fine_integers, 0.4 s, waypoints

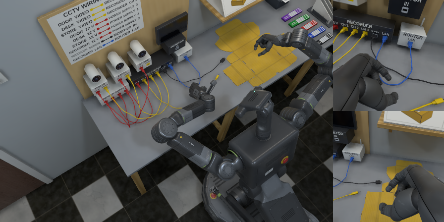R 462 -296 1056, 12 46 -88, 97 -25 0, 14, tips 15 26 125, 15 67 125, 6 43 74, -10 40 66, -21 39 60. L 551 -6 866, 31 -63 -71, -90 -44 0, 16, tips 15 -25 125, 15 -68 125, 7 -44 74, -10 -40 66, -21 -39 60. Base. Camera -66 604 2246, 39 -23 -89, -57 -82 -3
46206,-29616,105614,-22012,-17112,-5513,1372,1451,2643,12452,1525,6730,12516,611,4302,7366,-1000,4024,6620,-2121,3882,5955,55062,-609,86626,21873,-13674,9045,1564,1471,-2539,12453,1535,-6831,12534,663,-4376,7399,-954,-4024,6557,-2103,-3889,5980,0,0,0

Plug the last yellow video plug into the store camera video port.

46204,-29192,105731,-22024,-17123,-5504,1369,1449,2575,12406,1511,6679,12510,574,4347,7373,-1005,4027,6579,-2093,3884,5963,55082,-237,86621,21851,-13628,9068,1528,1482,-2520,12455,1528,-6836,12532,658,-4328,7337,-959,-4009,6514,-2082,-3879,5983,-60,-2635,-60
